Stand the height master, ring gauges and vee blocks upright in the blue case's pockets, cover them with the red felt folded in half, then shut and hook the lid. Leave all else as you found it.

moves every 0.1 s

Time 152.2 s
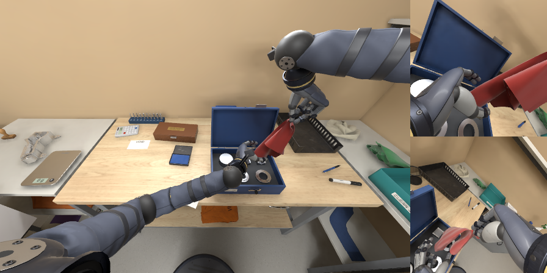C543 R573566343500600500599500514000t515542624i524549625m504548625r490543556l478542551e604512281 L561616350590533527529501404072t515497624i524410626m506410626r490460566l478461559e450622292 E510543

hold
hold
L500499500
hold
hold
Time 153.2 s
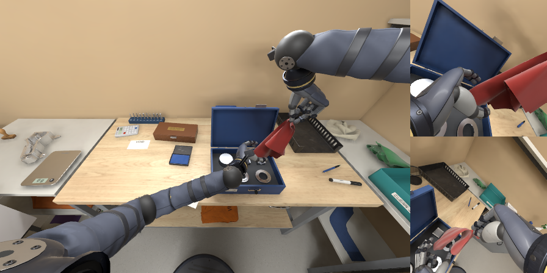C543 R573566343500600500599500514000t515542624i524549625m504548625r490543556l478542551e603512281 L561616350591532527529501404072t515497624i524410626m506410626r490460566l478461559e450622291 E510543

hold
hold
hold
hold
hold
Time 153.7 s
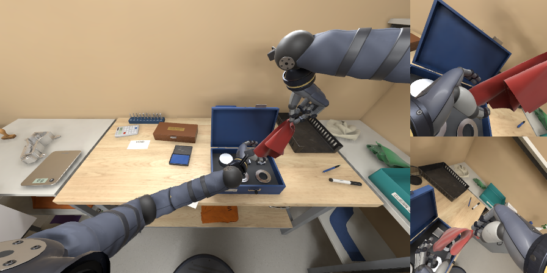C543 R573566343500600500599500514000t515542624i524549625m504548625r490543556l478542551e603512281 L561616350591532527529501404072t515497624i524410626m506410626r490460566l478461559e450622291 E510543

hold
hold
hold
hold
hold
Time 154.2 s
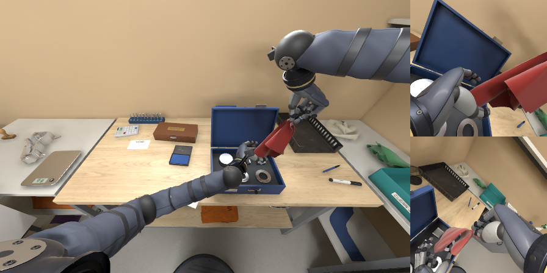C543 R573566343500600500599500514000t515542624i524549625m504548625r490543556l478542551e603512281 L561616350591532527529501404072t515497624i524410626m506410626r490460566l478461559e450622291 E510543

hold
hold
Lt500495501i500502500m500503500
Lt500493501i500504500m500505500
Lt500494500i500504500m500505500
Li500504500m500505500
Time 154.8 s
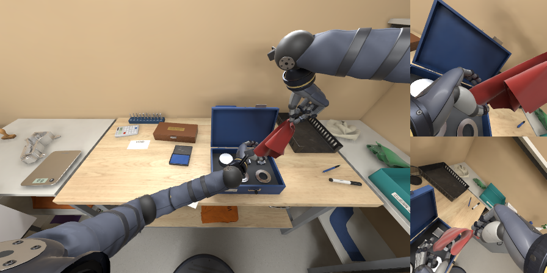C543 R573566343500600500599500514000t515542624i524549625m504548625r490543556l478542551e603512281 L561616350591532527529501404061t515490624i524413626m506415626r490460566l478461559e450622291 E510543

Lt500497500i500504500m500505500
Lt500496500i500504500m500505500
Lt500496500i500504500m500505500
Lt500496500i500505500m500505500
Lt500496500i500505500m500505500
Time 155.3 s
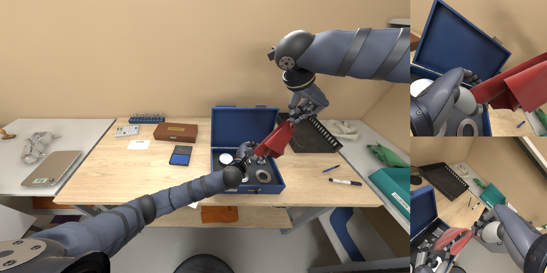C543 R573566343500600500599500514000t515542624i524549625m504548625r490543556l478542551e603512281 L561616350591532527529501404048t515485624i524421626m506423626r490460566l478461559e450622291 E510543

Lt500496500i500505500m500506500
Lt500496500i500505500m500506500
Lt500496500i500505500m500506500
Lt500496500i500506500m500506500
Lt500496500i500506500m500506500
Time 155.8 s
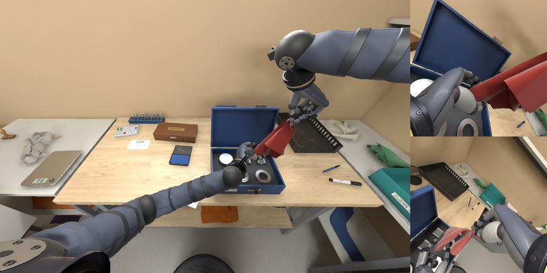C543 R573566343500600500599500514000t515542624i524549625m504548625r490543556l478542551e603512281 L561616350591532527529501404035t515479624i524428626m506432626r490460566l478461559e450622291 E510543

Lt500496500i500506500m500506500
Lt500496500i500506500m500506500
Lt500495500i500506500m500506500
Lt500495500i500506500m500506500
Lt500495500i500506500m500506500
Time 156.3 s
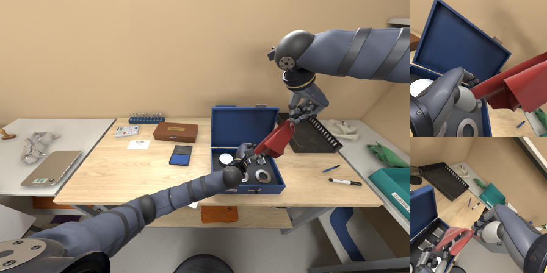C543 R573566343500600500599500514000t515542624i524549625m504548625r490543556l478542551e603512281 L561616350591532527529501404016t515472625i524439626m506442626r490460566l478461559e450622291 E510543

Lt500495500i500506500m500506500
Lt500495500i500506500m500506500
Lt500495500i500507500m500506500
Lt500495500i500507499m500506499
Lt500495500i500507499
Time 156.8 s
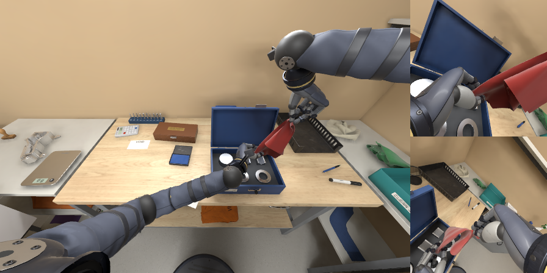C543 R573566343500600500599500514000t515542624i524549625m504548625r490543556l478542551e603512281 L561616350591532527529501404000t515465625i524449626m506451626r490460566l478461559e450622291 E510543

Lt500494500i500506499
Lt500493500
Lt500493499
Lt501486496i498505498m500507497r500500499
Lt502477491i496509496m499512494r500500497l501500497
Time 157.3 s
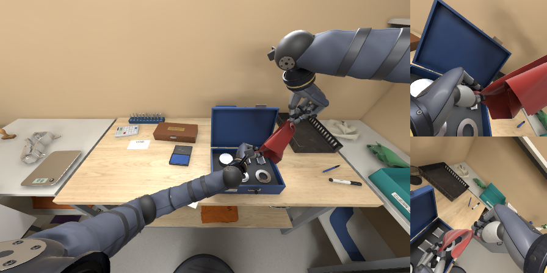C543 R573566343500600500599500514000t515542624i524549625m504548625r490543556l478542551e603512281 L561616350591532527529501404000t515464626i524453625m507451626r490460566l478461559e450622291 E510543

Lt504469486i495513494m498515491
Lr500500497
Li497513494r500500497l501499498
Lr500500497l501499498
Lr500500497l500500498
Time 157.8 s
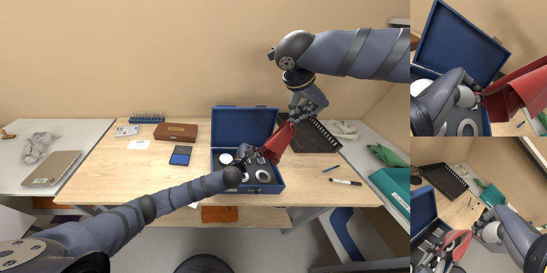C543 R573566343500600500599500514000t515542624i524549625m504548625r490543556l478542551e603512281 L561616350591532527529501404000t513465625i522453624m506452626r490460561l479460555e450622291 E510543

Lr500500497l500500498
Ll500500498
Lr500499498l500499498
Lr500499498
Ll500499499
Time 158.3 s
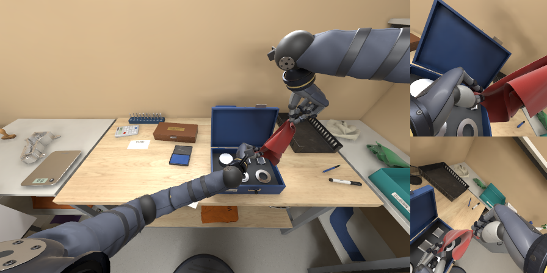C543 R573566343500600500599500514000t515542624i524549625m504548625r490543556l478542551e603512281 L561616350591532527529501404000t513464625i522454624m506452626r490459558l479459552e450622291 E510543

Lr500499499l500499499
hold
Lr499499499
Lr499499499
Lr500499499
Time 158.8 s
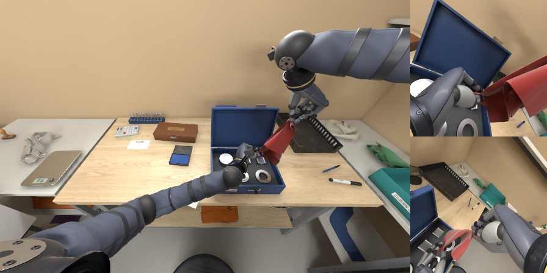C543 R573566343500600500599500514000t515542624i524549625m504548625r490543556l478542551e603512281 L561616350591532527529501404000t513464625i522454624m506452626r490458556l478458551e450622291 E510543

Lr500499499
hold
hold
hold
hold
hold
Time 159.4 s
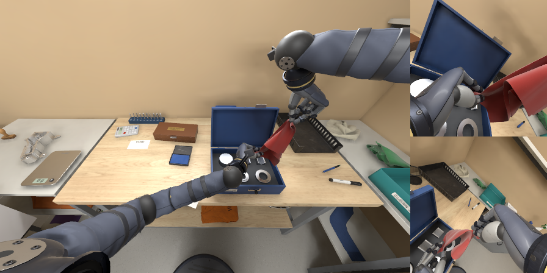C543 R573566343500600500599500514000t515542624i524549625m504548625r490543556l478542551e603512281 L561616350591532527529501404000t513464625i522454624m506452626r490457556l478458551e450622291 E510543

hold
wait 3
R501502496500492500500e504493491 L492498496500502506500
R503504492500485500500e509490483 L484496492500504512500
R505505490500482500500e515495482 L480494490500505514500
R505506490500482500500 L482493490499506514500
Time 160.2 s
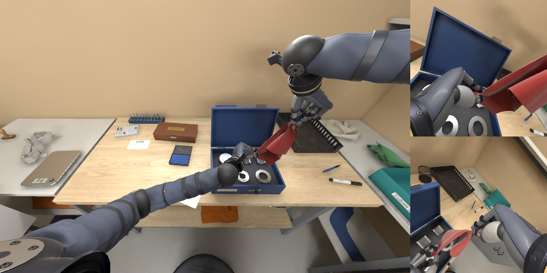C543 R574567341500600500596500528000t515543624i524549625m504548625r490543556l478542551e607509275 L556615348587542524525504403000t513464625i522454624m506452626r490457556l478458551e444619296 E510543

R504508491500482500500 L483493491499506514500e483484518
R504509492500482500500 L483494491500505514500t505469487e485484517
R503509492500482500500 L484494490500505513500e487484516
R503509491500482500500 L484493489500506513500
R502510490500482500500e520516485 L484493489499506514500
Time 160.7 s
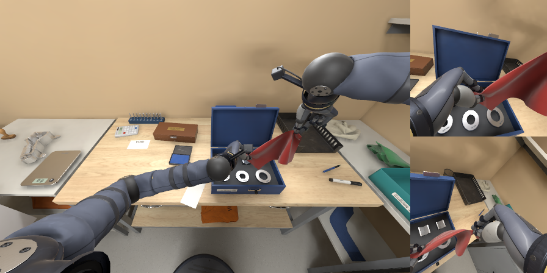C543 R577572335500600500579500562000t515543624i524549625m504548625r490543556l478542551e618514267 L546612342574565515512508401000t513464625i522454624m506452626r490457556l478458551e437610304 E510543

R502511491500481500500 L485493490499505514500
R502514492500482500500 L486493490500505514500
R502514492500482501500 L487493490500506514500
R501514491500482501500 L487494490500506514500
R500515491500482500500 L487494490499505514500
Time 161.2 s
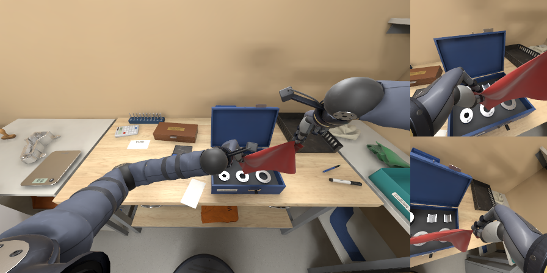C543 R577579331500600500553500585000t515543624i524549625m504548625r490543556l478542551e627523258 L537609336556583508500510400000t513464625i522454624m506452626r490457556l478458551e435602311 E510543

R499516492500482500500 L488494489499505513500
R499516492500482500500 L489493489500505513500
R499517492500482500500e511513484 L489494490500505514500e505482512
R498518492500482500500 L490494489500506514500
R497518492500482501500 L490495489499505514500
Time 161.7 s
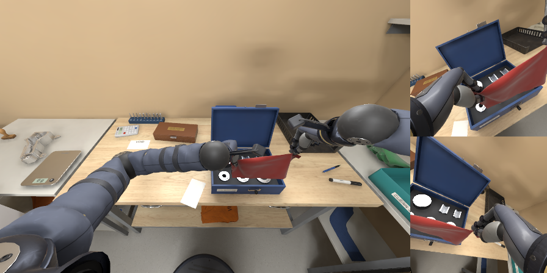C543 R577587327501600500524500597000t514543624i524548625m504549625r490543556l478542551e633531250 L531607330536593503489508401000t513464625i522454624m506452626r490457556l478458551e436594317 E510543

R497519492500482501500 L491495489499505514500
R497520492500482500500 L492495489500506514500
R496520492500482500500 L492495488500506514500e509479511
R495521492500482500500 L493495488499505513500e509471513
R494520493500483501500 L494495489499504513500e509470512
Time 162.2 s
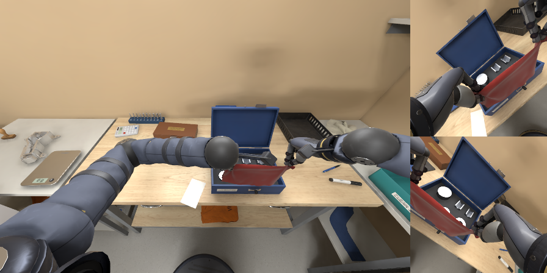C543 R575599322501600500487500599000t514544624i524548625m504549625r490543556l478542551e637539244 L524604323509600500477502403000t513464625i522454624m506452626r490457556l478458551e441583322 E510543

R496513495500488501500 L496497493500503509500e506477508
R498507497500494500500 L498499497500502505500e502485505
hold
hold
hold
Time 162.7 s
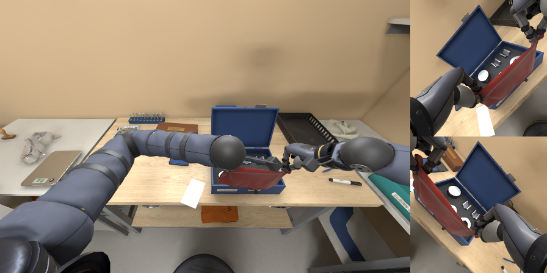C543 R573604321500600500475500597000t514544623i524548625m504549625r490543556l478542551e638541243 L523603321499600500474500404000t513464625i522454624m506452626r490457556l478458551e443576324 E510543

hold
hold
hold
hold
hold
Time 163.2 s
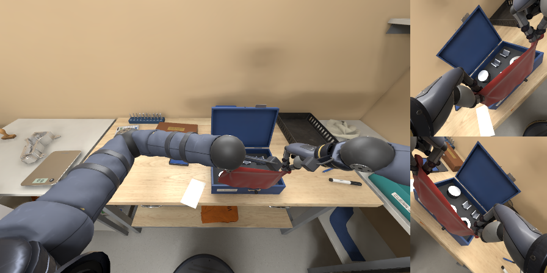C543 R573603321500600500475500597000t514544623i524548625m504549625r490543556l478542551e638541243 L523603321500600500474500403000t513464625i522454624m506452626r490457556l478458551e443576324 E510543

hold
hold
hold
hold
hold
hold
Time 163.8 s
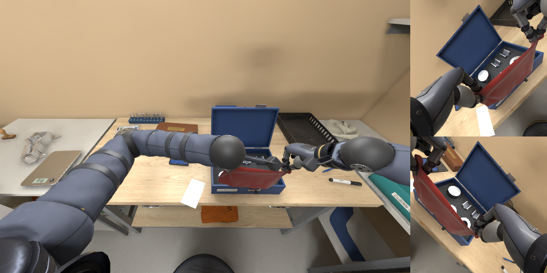C543 R573603321500600500475500597000t514544623i524548625m504549625r490543556l478542551e638541243 L523603321500600500474500403000t513464625i522454624m506452626r490457556l478458551e443576324 E510543

hold
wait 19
R501516504500499500500 L499517499e493497501
R501531509 L499533499e491502499
R501533517500500501500 L500538504500500499500e490511496
R500527524e495509522 L500536509e490514495
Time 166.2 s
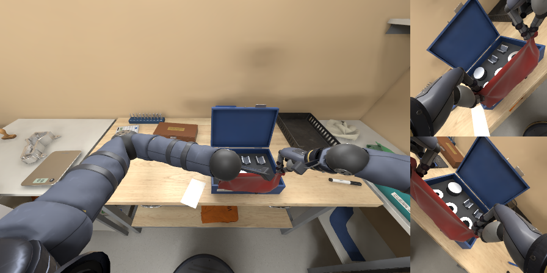C543 R574615326500600499475501597000t514544623i524548625m504549625r490543556l478542551e637543248 L523616322500600500474500403000t513464625i522454624m506452626r490457556l478458551e441578324 E510543

R500523526501500500500e494510523 L499531515
R500521527 L499526521
R501519527 L499522525
R501518527 L499518527
R501517528 L500516527e494508495
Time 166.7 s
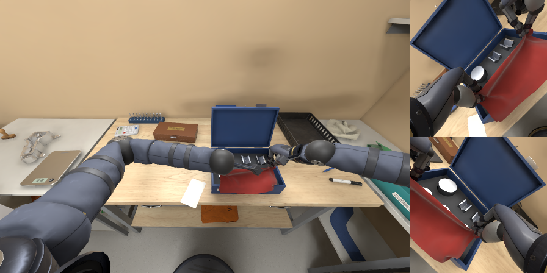C543 R574626341500600500474500597000t514544623i524548625m504549625r490543556l478542551e632547262 L523628335500600500474500403000t513464625i522454624m506452626r490457556l478458551e436582322 E510543

R500516527 L500515527
R500515526 L499513527
R501514525 L499511526
R501512524 L500508525
R501511523 L500507524
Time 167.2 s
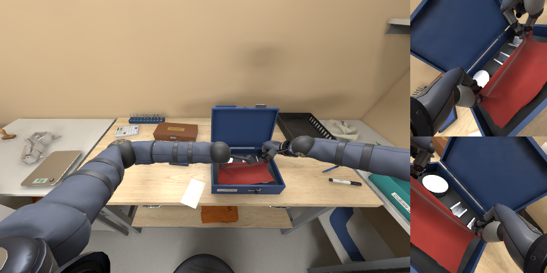C543 R574634355500600500474500597000t514544623i524548625m504549625r490543556l478542551e626550273 L523635348500600499474499403000t513464625i522454624m506452626r490457556l478458551e435585321 E510543

R500510522 L500506524
R500509520 L500505522
R500505513 L500503514e501497502
Re496499505
hold
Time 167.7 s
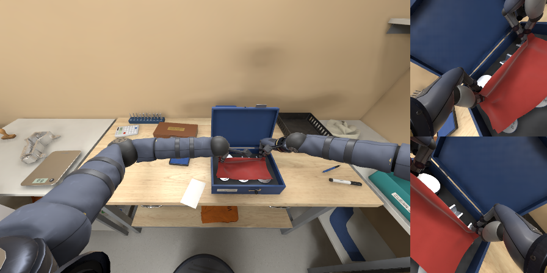C543 R574637362500600500474500597000t515550622i523546624m504546624r490543556l478542551e621552279 L523637356500600499474500404000t513464625i522454624m506452626r490457556l478458551e436584321 E510543

hold
R500500500
hold
hold
L500501500
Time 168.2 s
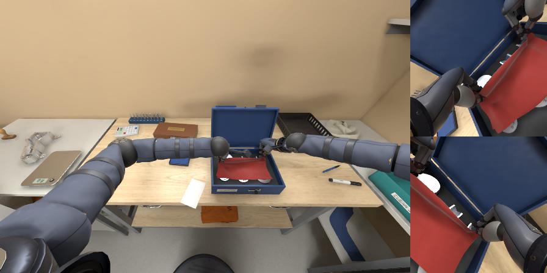C543 R574637362500600500474500597000t514550622i524546624m504546624r490543556l478542551e621552280 L523637356500600500474500404000t513464625i522454624m506452626r490457556l478458551e436584321 E510543

hold
hold
hold
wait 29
R500500501t503512494i497494497m501494496r500500501l500500501 L500500501t505473489i498508496m499510494r500500501l500500501
R500500503t502497499i500506500m501505499r500498503 L500500503t503489496i501495501m500497498r500501502l500500503
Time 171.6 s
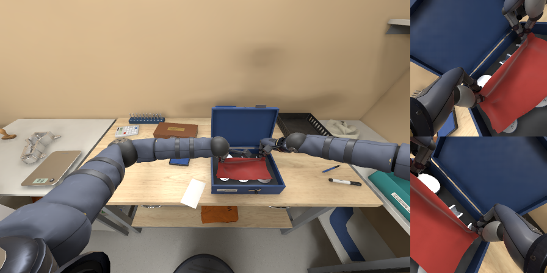C543 R574637362500600500474500597000t515550622i523546624m504547624r490543556l478542551e621552280 L523637356500600500474500404000t513464625i523454624m506452626r490457556l478458551e436584321 E510543

R500501506t501481503i501518502m501516502r500497508l501498505 L500499507t502506499i502483501m501483500r500502505l501502506
R500501509t500475503i501520502m501520502r500499505l501498507 L500498510t502512500i500485501m501482500r500502508l501502506
R500496510t500475505i501515502m501517503r500500503 L500494510t501515500i500482500m500484500
R500489509i499507499r500500502l500499504 L500488508t500507500i499491500m500494500r500500504l500501503
R500475503m501502500 L498476501r500500502
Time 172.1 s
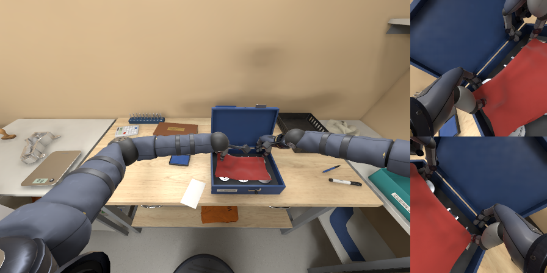C543 R574635366500600500474500597026t515526624i524566626m506567625r490541563l479539559e619551282 L523635360500600500474500404028t515475624i524432625m506431625r490460565l479461558e436582321 E510543

R499461498500501500500r500500502e504478493 L493468494
R497451498499503500500i500501500m500501500r500500502e502473494 L480471486
R494448501499506500500e499474496 L466479481
R492447504499508499500e496475498 L458486479
R491447506498508499500e493475500 L456489479
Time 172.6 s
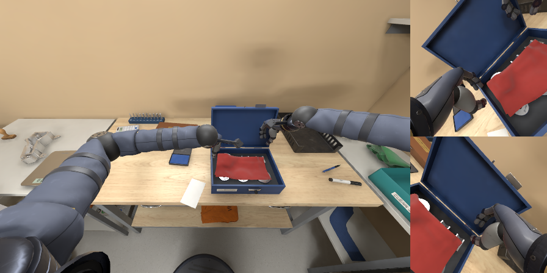C543 R572610367500600499482501598028t515525625i524568625m506568625r490541566l478539560e619538279 L510621353500600500474500404028t515475624i523431625m506431625r490460566l478461560e422577321 E510543

R492447506498508500500e491474501 L456489479
R493448507499508500500e489475502 L457489478
R494450511499508500500e486478506 L458490478
R494454517499507500500e481481511 L457490478
R495463527499505499500 L456490479
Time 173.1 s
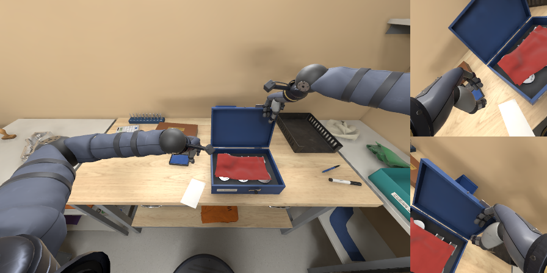C543 R568582373500600497497503600028t515525625i524568625m506569625r490541566l478539560e612525282 L487615341501600501474501403028t515475624i523431625m506431625r490460566l478461560e399572310 E510543

R497474536499503499500 L459491480
R499485541500502500500 L470493486
R501494541 L483496492
R502506532 L494498497500500501500
R502517520
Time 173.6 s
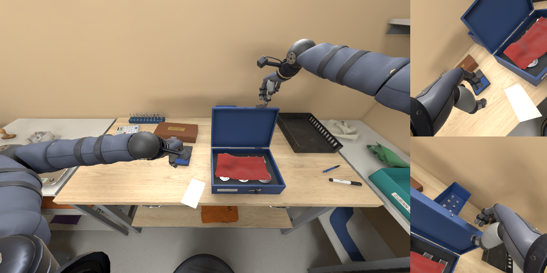C543 R567574391500600496500504600028t515525625i524568625m506569625r490541566l478539560e597528295 L474612334501600500474500403028t515475624i523431625m506431625r490460566l478461560e386568299 E510543

R501521508
R501520499e503504500
R500514497 L500500499
R500507498
R500504499
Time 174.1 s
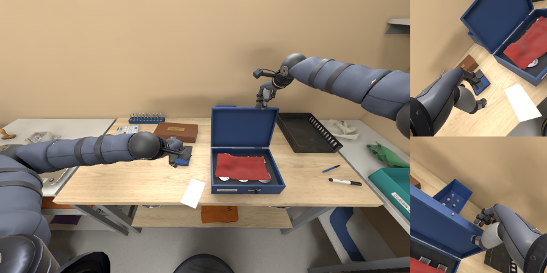C543 R567584394500600497500503600028t515525625i524568625m506569625r490541566l478539560e597532296 L473612334500600500474500403028t515475624i523431625m506431625r490460566l478461560e386568300 E510543

hold
hold
hold
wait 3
L500499500
hold
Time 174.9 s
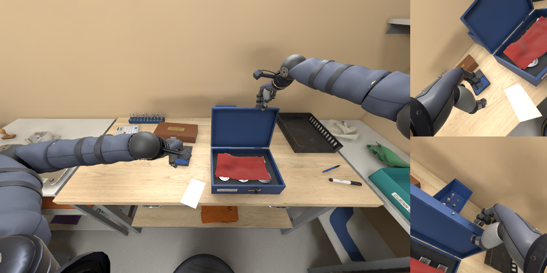C543 R567584393500600497500503600028t515525625i524568625m506569625r490541566l478539560e597532296 L473612334500600500474500403028t515475624i523431625m506431625r490460566l478461560e386568299 E510543

hold
hold
R500497490
R500494480501500500500
R500492472502500500500
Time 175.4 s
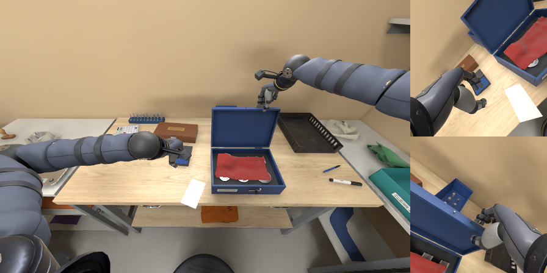C543 R567583388500600498500502600029t515525625i524569625m506569625r490541566l478539560e601530292 L473612334500600500474500403028t515475624i523431625m506431625r490460566l478461560e386568299 E510543

R501492467504500500500 L500499498
R501495464509500500500i500499500m500499500e530486469
R501498461514500500500
R499502459517500500500
R499505459518500500500
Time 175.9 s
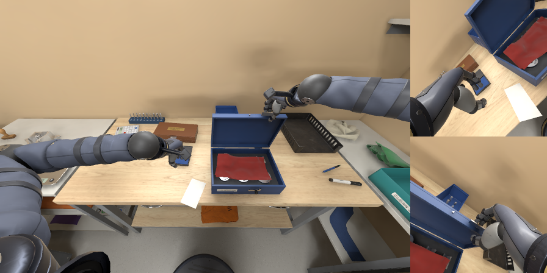C543 R568581369501598522501478598028t515525625i524568625m506569626r490541566l478539560e618525275 L473612334500600500474500403028t515475624i523431625m506431625r490460566l478461560e386568299 E510543

R499508459518500500500
R499512460518499500500
R498514462518499500500e524529473
R499517463518500500500e518531477
R499522462517500500500e516535478 Le500496501
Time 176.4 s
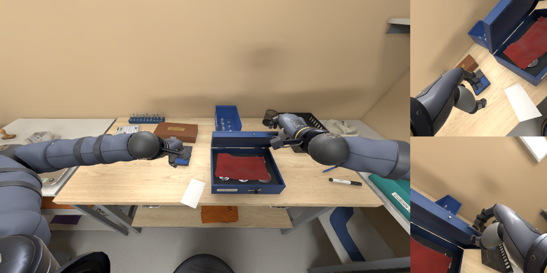C543 R567588348500584554501446584029t515524625i524568625m506568625r490541566l478539560e632538259 L473611334500600500474500403028t515475624i523431625m506431625r490460566l478461560e386568299 E510543

R499526462516500500500e514535480
R500529465514500500500
R500531469513500500500t500502499
R500532472512500499500e504535488
R499533475511500499500e502534491
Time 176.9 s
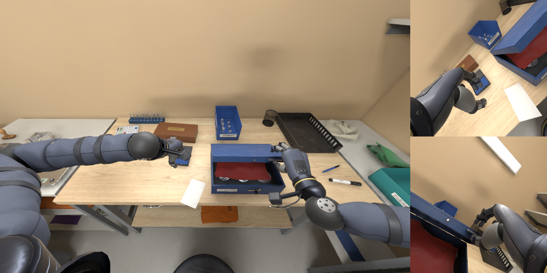C543 R567604331501568573501427568029t515525624i524568625m506568625r490541566l478539560e637557251 L473612334500600500474500403028t515475624i523431625m506431625r490460566l478461560e386567299 E510543

R499534478510500500500e499532495
R499533481509499500500e496530497
R499532485508499500500
R500530488506500500500t501503500
R500527491505500500500
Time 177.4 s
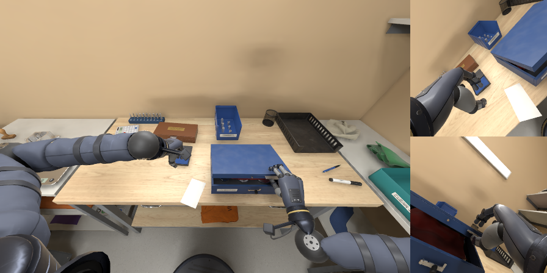C543 R567621322500557582501418557028t515525624i524568625m506568625r490541566l478539560e635572250 L473611334500600500474500403028t515475624i523431625m506431625r490460566l478461560e386567299 E510543

R500523494504500500500e494520499
R499520496503500500500
R500516496503500499500
R500512498
R500510499501500500500
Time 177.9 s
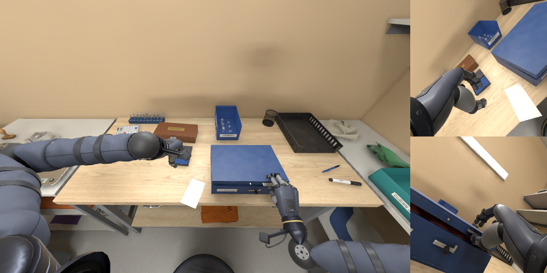C543 R567630321500552585500415552028t515525624i524568625m506568625r490541566l478539560e632581250 L473612334500600500474500403028t515475624i523431625m506431625r490460566l478461560e386567299 E510543

R500508499502500500500
R500506499
R499504500
R500503500
R500503500
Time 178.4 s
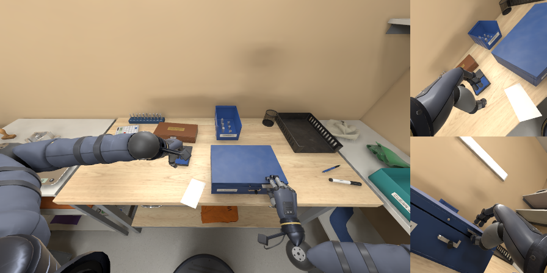C543 R567633320500551586500414551028t515525624i524568625m506568625r490541566l478539560e631583251 L473612334500600500474500403028t515475624i523431625m506431625r490460566l478461560e386567299 E510543

R500503500501500500500
R500502500
R500502500
R500503500
R500503500t499501500
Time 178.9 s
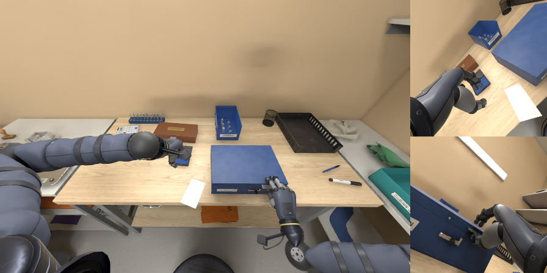C543 R567635320500550587500413550026t516527624i524568625m506568625r490541566l478539560e630584252 L473612334500600500474500403028t515475624i523431625m506431625r490460566l478461560e386567299 E510543

Rt499499500
hold
hold
R496501499t500491500i500508500m500508500
R491503500t500483500i500517500m500517500
R488507502500500501500t500477500i500523500m500523500
